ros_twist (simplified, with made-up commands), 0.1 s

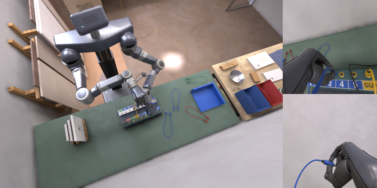R 599 181 1347, 81 17 -56, 56 4 83, 1, tips 17 35 106, 18 57 108, 6 45 62, -10 43 56, -22 42 51. L 589 220 993, 11 -20 -97, -90 -43 -2, 0, tips 16 -37 124, 16 -54 125, 6 -45 62, -10 -42 56, -22 -42 51. Base. Camera 782 64 2131, -32 13 -94, 34 94 1

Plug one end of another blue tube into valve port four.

right_twist: {linear: {x: 0.000, y: 0.000, z: 0.000}, angular: {x: 0.00, y: 0.00, z: 0.00}}
right_gripper: {position: 0.000}
right_thumb: {thumb_x: 0.000, thumb_y: 0.000, thumb_z: 0.000}
right_index: {index_x: 0.000, index_y: 0.000, index_z: 0.000}
right_middle: {middle_x: 0.000, middle_y: 0.000, middle_z: 0.000}
right_ring: {ring_x: 0.000, ring_y: 0.000, ring_z: 0.000}
right_little: {little_x: 0.000, little_y: 0.000, little_z: 0.000}
left_twist: {linear: {x: 0.012, y: -0.034, z: -0.011}, angular: {x: 0.00, y: 0.00, z: 0.00}}
left_gripper: {position: 0.000}
left_thumb: {thumb_x: 0.000, thumb_y: 0.000, thumb_z: 0.000}
left_index: {index_x: 0.000, index_y: 0.000, index_z: 0.000}
left_middle: {middle_x: 0.000, middle_y: 0.000, middle_z: 0.000}
left_ring: {ring_x: 0.000, ring_y: 0.000, ring_z: 0.000}
left_little: {little_x: 0.000, little_y: 0.000, little_z: 0.000}
cmd_vel: {linear: {x: 0.000, y: 0.000}, angular: {z: 0.00}}
